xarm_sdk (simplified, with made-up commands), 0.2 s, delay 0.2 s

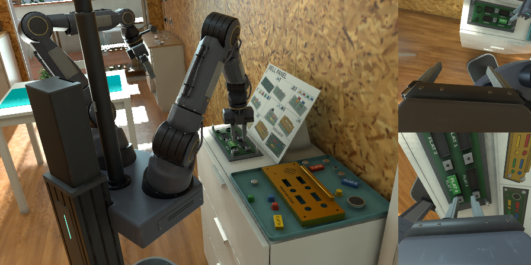R 443 -145 879, 0 0 -100, 70 -72 0, 29. L 336 212 1123, 27 -15 -95, -50 -86 0, 110. Base. Camera -556 -875 1493, 66 62 -43, 66 -75 -7
right.set_servo_cartesian([442.5, -145.2, 879.2, 179.8, -0.1, 44.3])
right.set_gripper_position(223)
left.set_servo_cartesian([335.6, 212.5, 1123.2, -179.9, -17.9, -30.3])
left.set_gripper_position(850)
base.move(0.0, 0.0, 0.0)

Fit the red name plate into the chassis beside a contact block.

right.set_servo_cartesian([425.8, -244.2, 888.7, 179.9, -0.1, 22.2])
right.set_gripper_position(260)
left.set_servo_cartesian([336.0, 212.1, 1123.2, -179.9, -17.9, -30.3])
